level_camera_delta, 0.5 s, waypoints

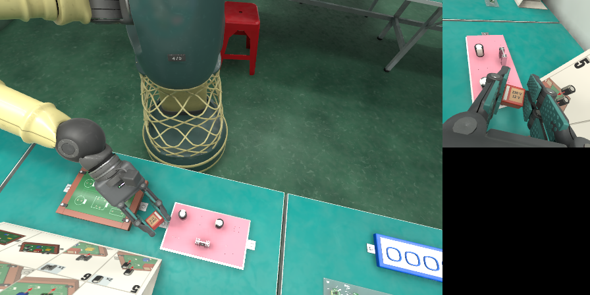R -111 548 114, 57 65 -51, -67 1 -74, 32. Camera 1429, 7 87 49, 100 -8 0

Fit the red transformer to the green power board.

R384499536500578501491
